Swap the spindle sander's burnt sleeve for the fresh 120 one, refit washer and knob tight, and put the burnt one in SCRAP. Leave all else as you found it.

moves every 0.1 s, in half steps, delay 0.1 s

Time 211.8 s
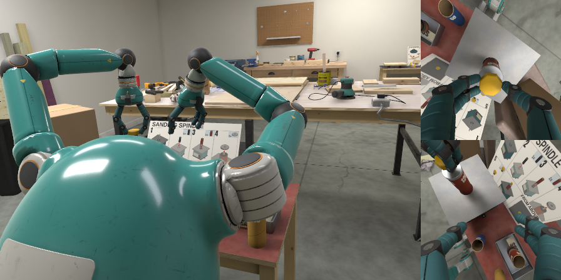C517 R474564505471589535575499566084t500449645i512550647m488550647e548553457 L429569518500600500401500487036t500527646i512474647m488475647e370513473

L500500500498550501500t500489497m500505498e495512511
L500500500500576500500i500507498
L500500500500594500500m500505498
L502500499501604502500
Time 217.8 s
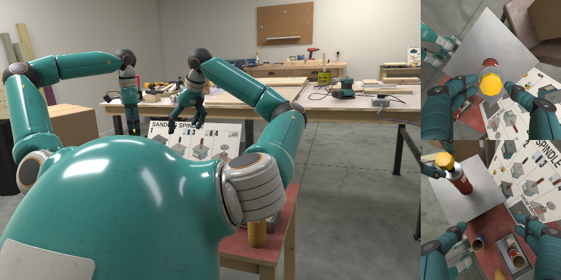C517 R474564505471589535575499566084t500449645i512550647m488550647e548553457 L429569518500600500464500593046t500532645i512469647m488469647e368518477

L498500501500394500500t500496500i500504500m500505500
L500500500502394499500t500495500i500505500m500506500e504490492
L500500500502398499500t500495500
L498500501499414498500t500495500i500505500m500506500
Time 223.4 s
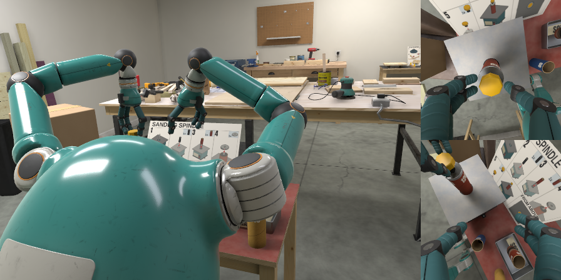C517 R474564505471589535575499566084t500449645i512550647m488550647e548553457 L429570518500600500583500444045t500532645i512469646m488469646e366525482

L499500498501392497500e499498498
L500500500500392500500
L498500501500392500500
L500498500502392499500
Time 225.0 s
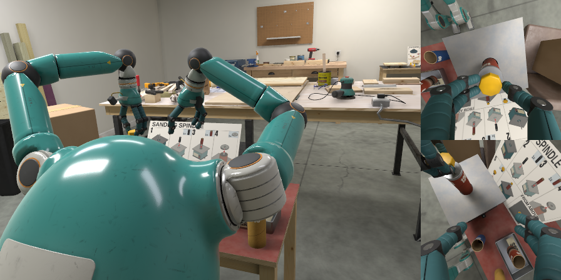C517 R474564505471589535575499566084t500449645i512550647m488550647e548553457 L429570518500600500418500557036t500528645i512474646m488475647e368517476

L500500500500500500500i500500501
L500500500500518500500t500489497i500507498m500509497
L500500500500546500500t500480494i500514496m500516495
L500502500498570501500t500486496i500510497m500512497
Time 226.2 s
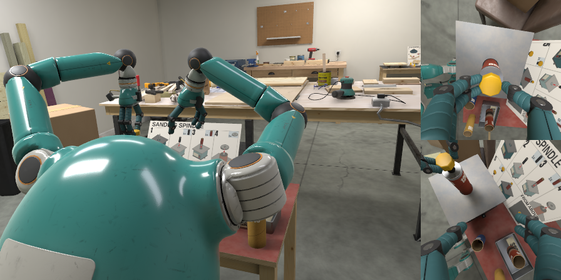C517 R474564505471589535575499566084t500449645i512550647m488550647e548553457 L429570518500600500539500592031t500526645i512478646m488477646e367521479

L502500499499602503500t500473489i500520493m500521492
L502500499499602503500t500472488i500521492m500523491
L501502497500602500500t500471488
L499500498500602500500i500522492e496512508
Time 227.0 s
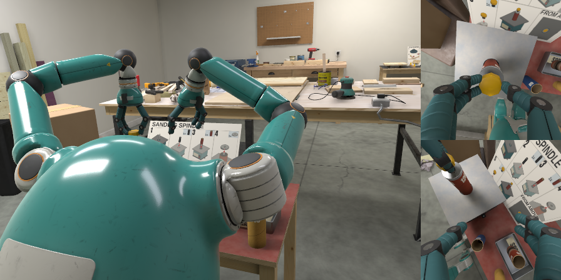C517 R474564505471589535575499566084t500449645i512550647m488550647e548553457 L429570518500600500594500466031t500525645i512478646m488477646e366524482

L500500500500542500500
hold
L499500498500502500500
hold
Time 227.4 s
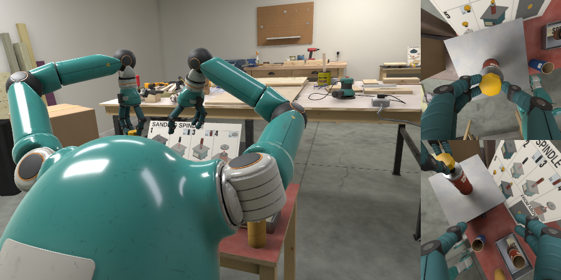C517 R474564505471589535575499566084t500449645i512550647m488550647e548553457 L429570518501600500577500436031t500525645i512478646m488477646e366525482

L500500500501502502500
L500500500501514502500
L500500500500526500500
L500502500500536500500
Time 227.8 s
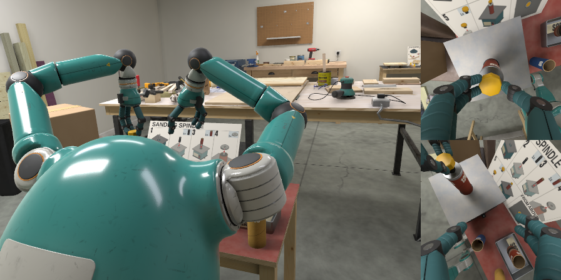C517 R474564505471589535575499566084t500449645i512550647m488550647e548553457 L429570518500600500572500431031t500525645i512478646m488477646e366525482

L499502498500544500500e499508506
L500500500498546501500
L500500500499546503500
L500502500501546502500
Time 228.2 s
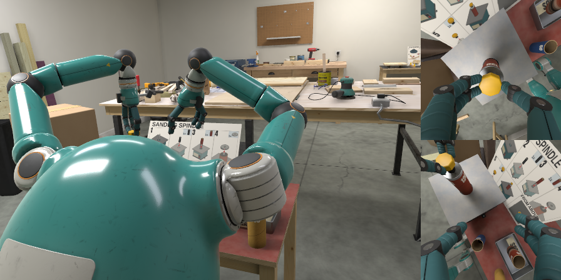C517 R474564505471589535575499566084t500449645i512550647m488550647e548553457 L429570518500600499547499412031t500525645i512477646m488478646e366526483

L500502500500546500500
L500502500500546500500
L500502500500546500500
L500502500500546500500
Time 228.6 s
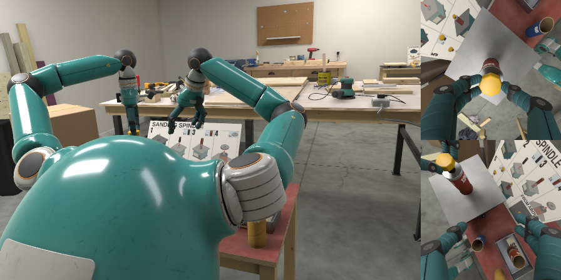C517 R474564505471589535575499566084t500449645i512550647m488550647e548553457 L429570518500600500515500401031t500525645i512477646m488478646e366526483

L500500500500544500500
L500500500500536500500
L502502499500524500500
L502502499500518500500
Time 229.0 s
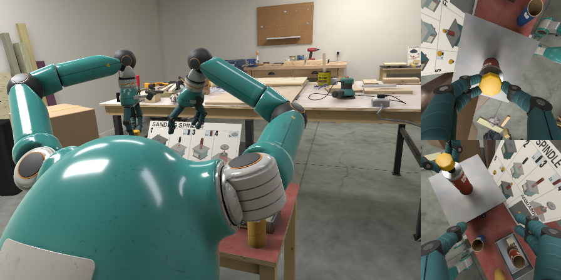C517 R474564505471589535575499566084t500449645i512550647m488550647e548553457 L429570518500600500489500401031t500525645i512477646m488478646e366526483

L502502499500518500500e499508506
L502502499500518500500
L500500500500494500500
hold
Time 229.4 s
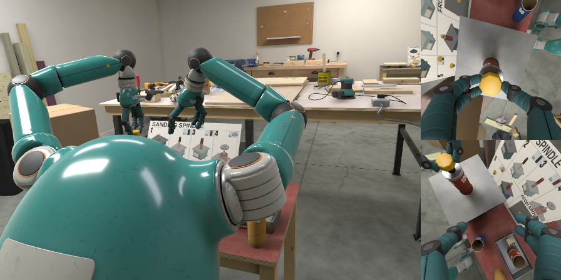C517 R474564505471589535575499566084t500449645i512550647m488550647e548553457 L429570518500600500479500402030t500525645i512477646m488478646e365527483

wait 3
Lt500485495i500512496m500512496
Lt500499500i500501500m500501500
Lt500501500i500499500m500499500
Lt500503500i500498500m500497500
Lt500503500i500497500m500497500
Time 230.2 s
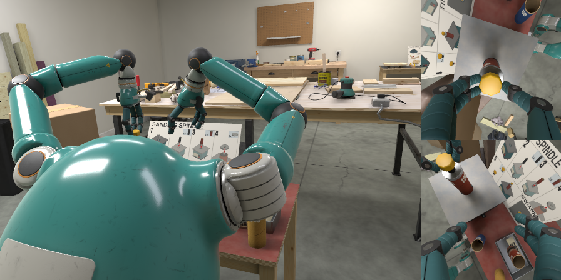C517 R474564505471589535575499566084t500449645i512550647m488550647e548553457 L429570518500600500484500401034t500527645i512476647m488477647e365527483

Lt500505500i500493500m500493500
Lt500505500m500493500
Lt500503500i500496500m500495500
hold
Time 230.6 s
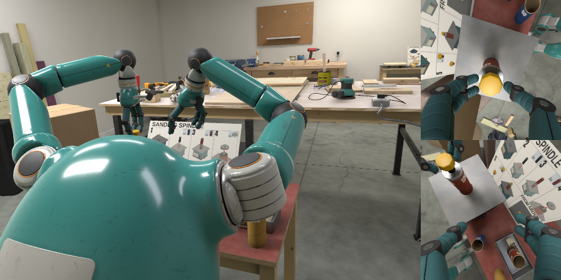C517 R474564505471589535575499566084t500449645i512550647m488550647e548553457 L429570518500600500484500401044t500531645i512470647m488471647e365527483

hold
L500494500500498500500t500508501i500491500m500491500
L500482500500492500500t500515501i500485500m500485500
L498466494502486499500t500513500
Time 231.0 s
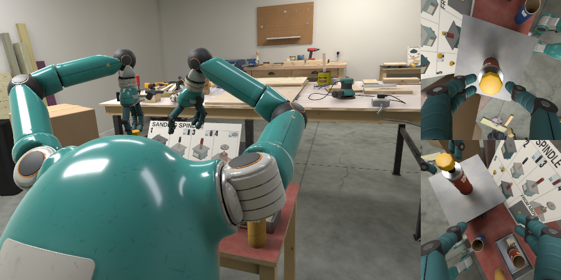C517 R474564505471589535575499566084t500449645i512550647m488550647e548553457 L429570518500600500484500401049t500534645i512468647m488467647e366527483

L492454484505480497500m500492500
L483454468513476494500
L473464450519476492500
L464472437524478489500
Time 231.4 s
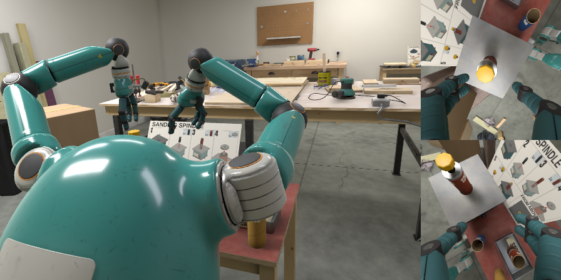C517 R474564505471589535575499566084t500449645i512550647m488550647e548553457 L427560513503600507501507400075t500547645i512454647m488455647e363525480

L460478428525480488500
L460484428527482489500
L465486434525484490500
L472490449518486490500
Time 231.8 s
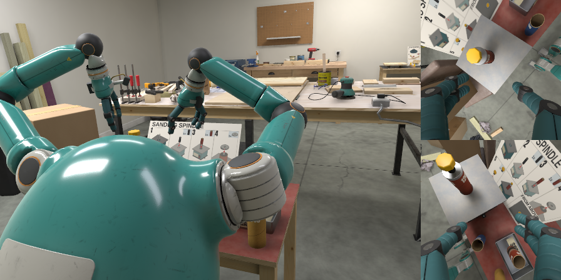C517 R474564505471589535575499566084t500449645i512550647m488550647e548553457 L419555498509596528517526405075t500547645i512454647m488455647e349531473

L482494466511490495500
L490496482
L498498494500500500500
hold
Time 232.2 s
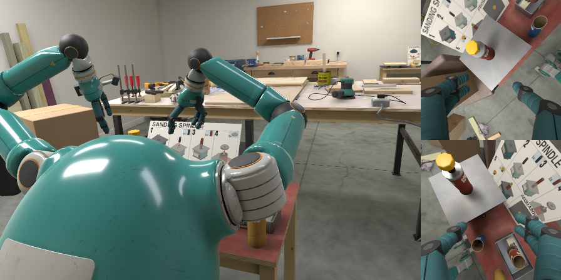C517 R474564505471589535575499566084t500449645i512550647m488550647e548553457 L415554492510593536523533408075t500547645i512454647m488455647e344535470

L500500500500500500500
hold
hold
hold
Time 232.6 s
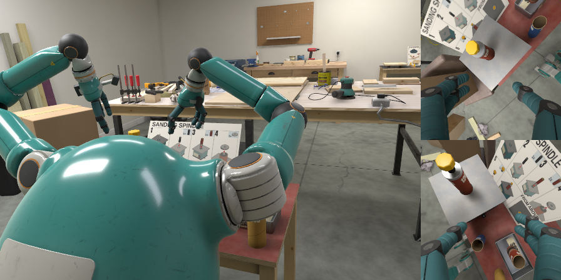C517 R474564505471589535575499566084t500449645i512550647m488550647e548553457 L415554492510593536524533408075t500547645i512454647m488455647e344535470

hold
hold
hold
hold
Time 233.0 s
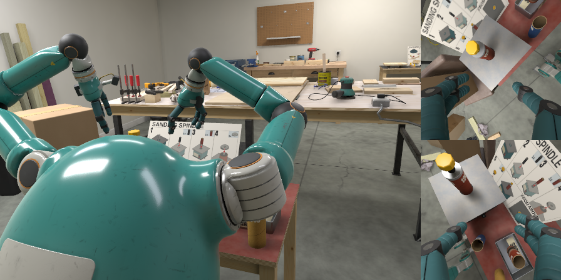C517 R474564505471589535575499566084t500449645i512550647m488550647e548553457 L415554492510593536523533408075t500547645i512454647m488455647e344535470

done
